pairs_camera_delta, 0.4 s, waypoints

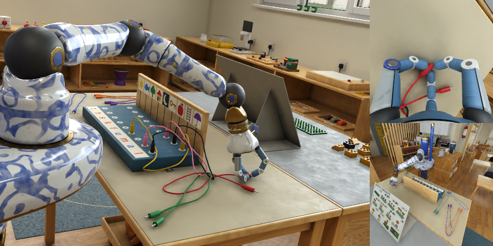R 190 160 1237, 24 93 27, 43 14 -89, 15, tips 0 -16 132, 14 7 132, -13 7 132. Base. Camera 1244, 12 -95 -30

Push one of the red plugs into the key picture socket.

position x=+2 y=+4 z=-12 rotation rx=-0.2 ry=+4.3 rz=-0.5 grip=+7 thumb thumb_x=+0 thumb_y=-4 thumb_z=+1 index index_x=+4 index_y=+3 index_z=+1 middle middle_x=-4 middle_y=+2 middle_z=+1 | base forward=+0 left=+0 turn_left=+0.0
